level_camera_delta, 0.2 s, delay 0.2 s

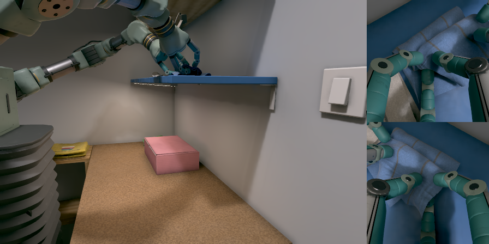R 19 -54 785, 45 61 65, 53 40 -75, 17, tips 0 -17 146, 14 9 147, -14 8 146. L -3 -49 883, 74 62 -26, 0 -39 -92, 14, tips 0 16 146, 13 -8 146, -13 -7 146. Base. Camera 385, 0 17 99, 100 -1 0

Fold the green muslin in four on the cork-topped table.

R499497496500500500510t500496500i504502500m495503500 L500495502500500500510t500505500i505498500m495498500 B500500500
